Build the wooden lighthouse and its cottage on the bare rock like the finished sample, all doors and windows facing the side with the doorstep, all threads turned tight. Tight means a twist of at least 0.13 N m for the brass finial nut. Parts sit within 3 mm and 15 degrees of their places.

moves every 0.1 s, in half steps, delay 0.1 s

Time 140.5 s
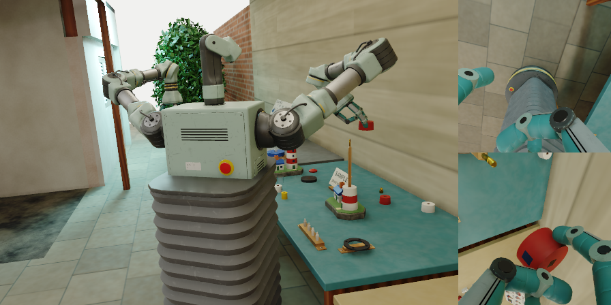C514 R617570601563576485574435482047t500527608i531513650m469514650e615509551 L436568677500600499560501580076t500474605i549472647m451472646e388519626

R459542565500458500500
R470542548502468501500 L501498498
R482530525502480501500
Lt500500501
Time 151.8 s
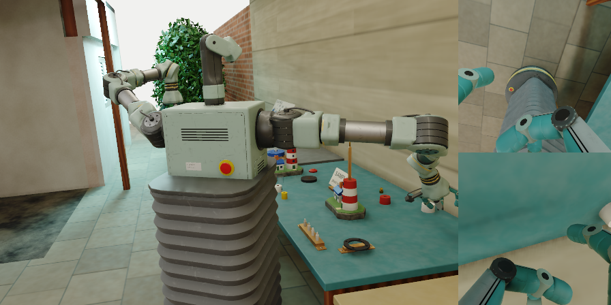C514 R683643562547585525539455580064t500527608i541523647m459523647e628558491 L436568677500600499560501580076t500474603i549472647m451472646e389519626

R500496496500504500500 Lt500500502
R504492486504518500500
R512488475508534501500 Lt500500502
R517486462513550501500 Lt500499502
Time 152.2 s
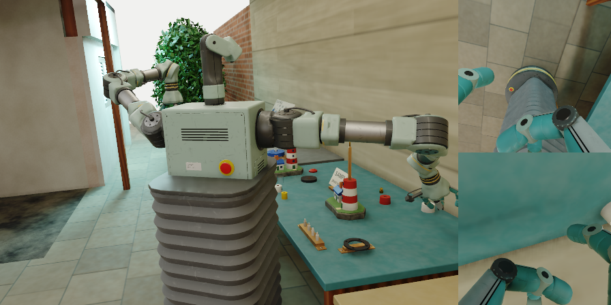C514 R684642560549585522546454576064t500527607i541523647m459523647e628558491 L436568677500600499560501580076t500474606i549472647m451472646e389519626

R521488454515562500500
R522488451516566499500 Lt500500497
R522490451517568497500
R525490450515568496500
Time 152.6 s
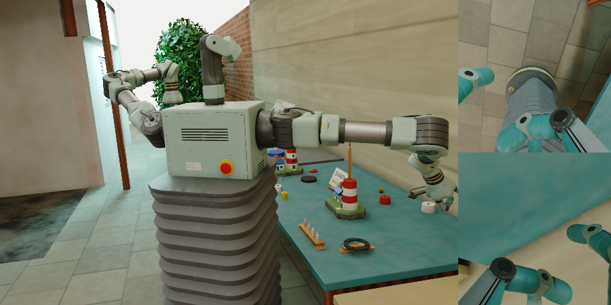C514 R688641552555583510570448548064t500527608i541523647m459523647e628558489 L436568677500600499560501580077t500473604i549472647m451472646e389519626

R525492450514570493500
R524492452515570491500
R522494451513568491500
R522496451512568488500 Lt500500501
